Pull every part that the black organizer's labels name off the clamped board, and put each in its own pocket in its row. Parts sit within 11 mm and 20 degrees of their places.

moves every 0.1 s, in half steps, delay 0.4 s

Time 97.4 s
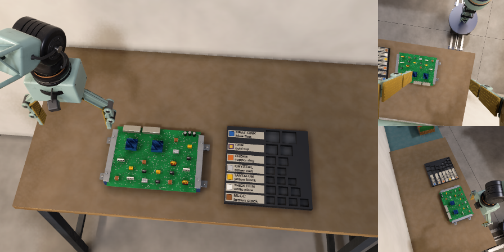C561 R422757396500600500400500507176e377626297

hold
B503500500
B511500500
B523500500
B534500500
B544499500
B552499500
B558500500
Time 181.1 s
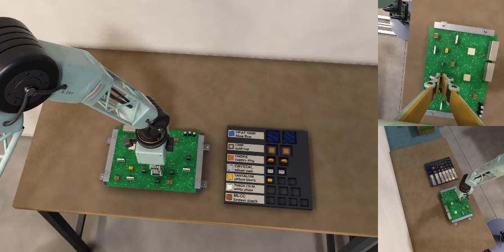C561 R474826391500600500508500600007e429639354

R551464498
R579482494
R598496494
R609504494
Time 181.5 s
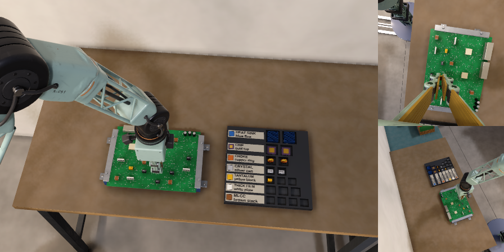C561 R475820391500600500508500600007e426636352

R608506492
R608506492
R608506492
R610504492
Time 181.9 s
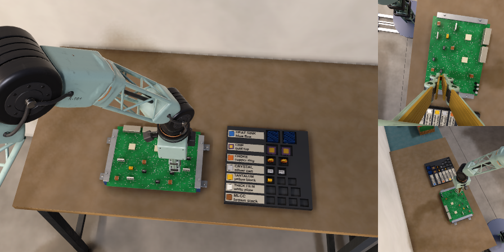C561 R495816390498600500508501600007e435640348

R609506494
R607506493
R607506493
R608506492
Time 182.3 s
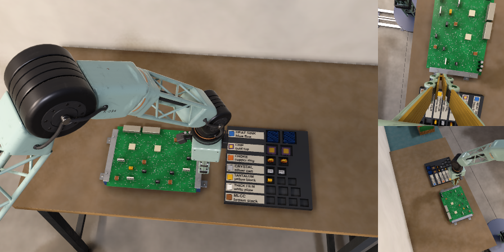C561 R515817389498600500508500600007e444647347

R607506493
R607506493
R609506494
R607508493
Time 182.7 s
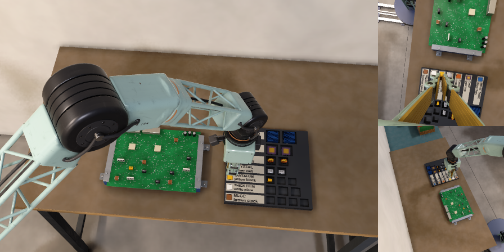C561 R541818387498600500508501600007e460661345

R603510492
R587520496
R566532498
R538534499
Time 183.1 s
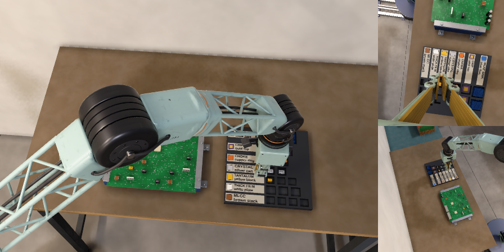C561 R561818386498600499508501600007e469672344

R513530499
R502516501
hold
hold
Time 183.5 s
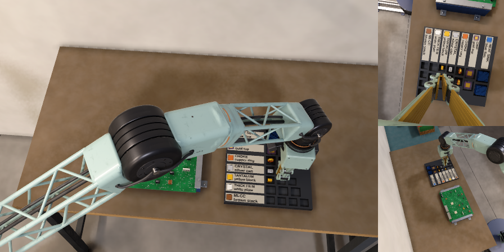C561 R578824385498600500508501600007e480690344

hold
R500520500
R501534503
R503534503
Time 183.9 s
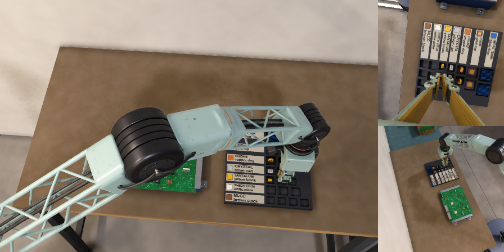C561 R578826385500600500508500600007e480690344

R502518501
R500506500
R500502500501500498510
R500500500500500500509
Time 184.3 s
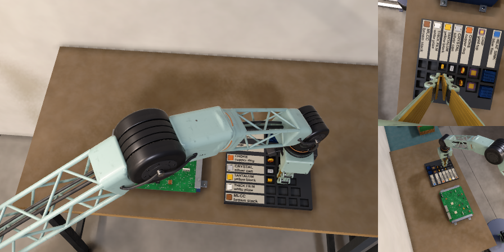C561 R578831385499600500508500600007e482693345

hold
hold
R498498499
R500488500
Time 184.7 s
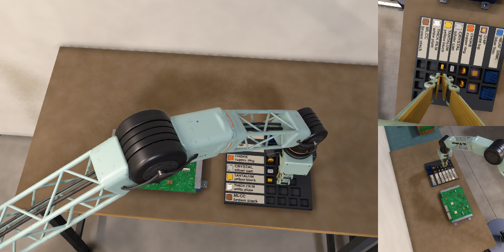C561 R578832385500600500508500600007e482693345

R498474499
R487456501
R471450503
R441460505
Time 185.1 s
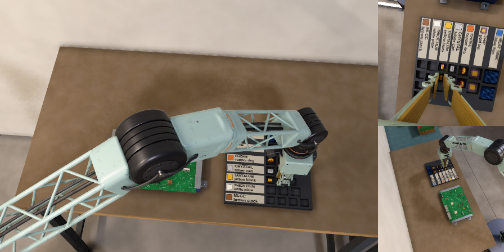C561 R578832385500600500508500600016e482693345

R413476506
R395488507
R392492508
R392496508
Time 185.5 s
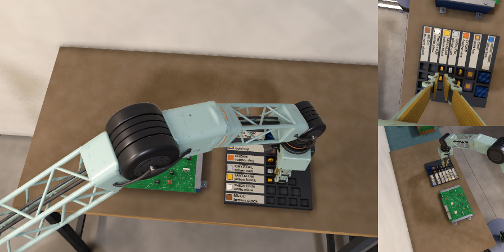C561 R572822386500600500508500600016e476682344

R392496508
R392494508
R392496508
R390498508
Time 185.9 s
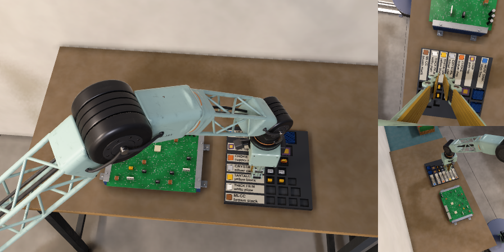C561 R549821387502600500508499600016e463665345

R389496509
R392496508
R392496508
R392498508
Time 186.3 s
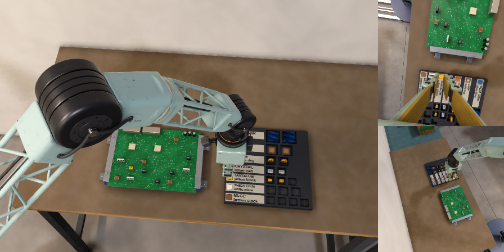C561 R529820389502600500508499600016e454655346

R392496508
R394496509
R392496508
R391498510
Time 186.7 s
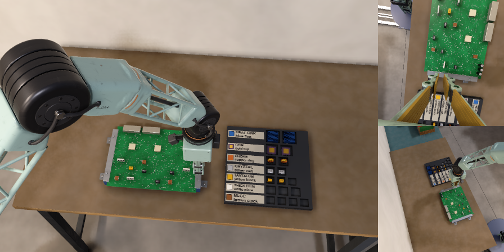C561 R506819390502600500508499600016e442645348

R391498510
R392496508
R395498507
R405502508
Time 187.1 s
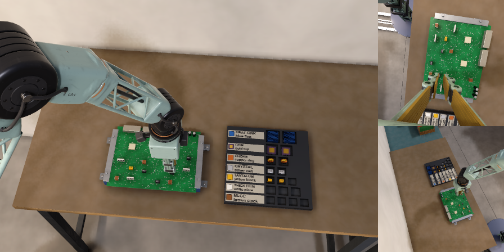C561 R479818392502600500508500600016e426636351

R423510508
R452514506
R481518503
R497514501
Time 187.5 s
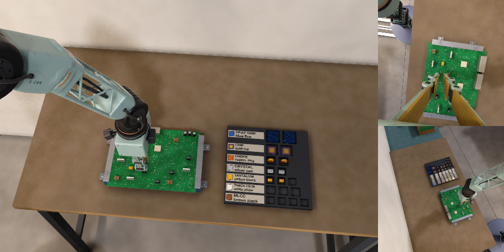C561 R459818393502600500508500600016e417631353

R499506502
hold
hold
R502516501
